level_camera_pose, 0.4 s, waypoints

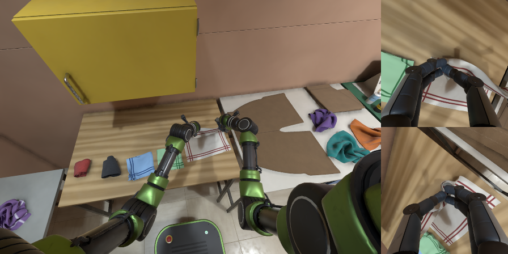R 174 774 556, -12 90 42, 75 36 -56, 0, tips 0 -6 142, 12 8 145, -12 7 144. L -9 775 514, -13 90 42, 86 -12 50, 0, tips 0 3 143, 12 -4 144, -12 -7 146. Base. Head -9 54. Camera 1654, 0 82 58, 100 0 0
R544694389488590542575536444000t500500500i500500500m500500500 L498694378487590542586488550000t500500500i500500500m500500500 B500500500 E500500

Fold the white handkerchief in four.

R545696382491594532572529436000t500505498i500495498m500495498 L500696370490594532584490553000t500494497i500504498m500508497
